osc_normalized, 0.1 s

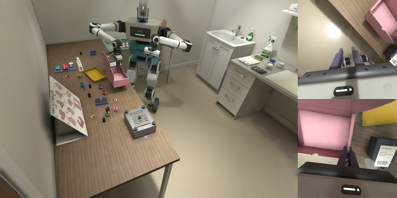R 451 -111 106, 0 0 -100, -74 -67 0, 9. L 444 170 191, 12 -15 -98, 4 -99 16, 36. Base. Camera 1764 490 953, -75 -17 -64, -26 96 5

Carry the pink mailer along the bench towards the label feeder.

[0.000, 0.000, -0.098, -0.003, 0.003, -0.002, 1.00, 0.000, 0.000, 0.000, 0.000, 0.000, 0.000, 0.45, 0.000, 0.000, 0.000]
